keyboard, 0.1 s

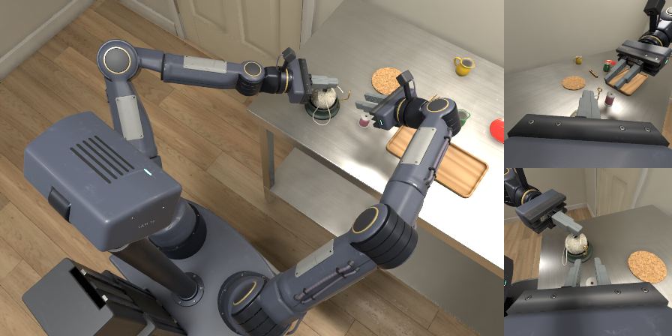R 238 877 596, -54 57 62, 76 0 65, 24. L 160 872 653, 96 26 9, 10 0 -100, 0. Base. Camera 1796, -5 90 43, 100 6 0

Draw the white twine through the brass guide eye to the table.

-
